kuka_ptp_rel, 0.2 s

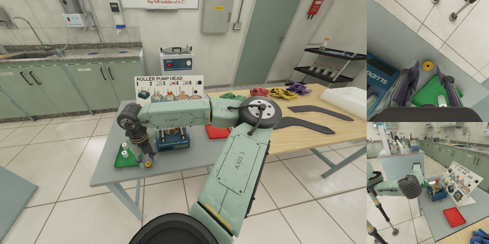R joints 53 107 -84 130 -73 83 40, 571 93 826, 0 0 -100, -61 79 0, 41. Torso joints 572. Base. Camera 240 -15 1311, 75 -13 -65, -18 -98 0

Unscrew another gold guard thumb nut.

PTP_REL {A1 2.08, A2 2.17, A3 5.74, A4 -2.56, A5 5.33, A6 3.72, A7 -2.97}
